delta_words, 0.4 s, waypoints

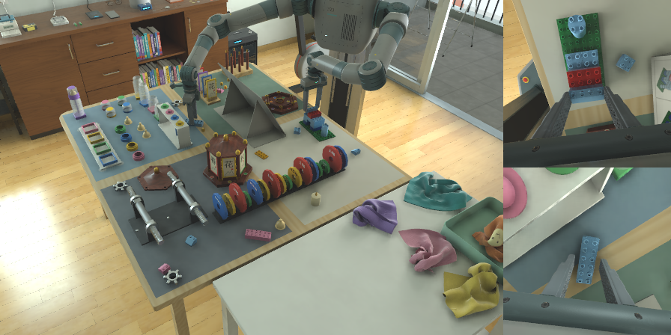R -302 1212 1850, 0 100 0, 17 0 98, 48. L 300 1145 1859, 0 100 0, -89 0 -46, 63. Base. Camera 2024, 0 64 77, 100 0 0

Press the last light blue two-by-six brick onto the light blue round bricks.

R down 13 tipaway 0 close 34 L right 1 down 16 near 1 tipaway 0 close 10 B500500500
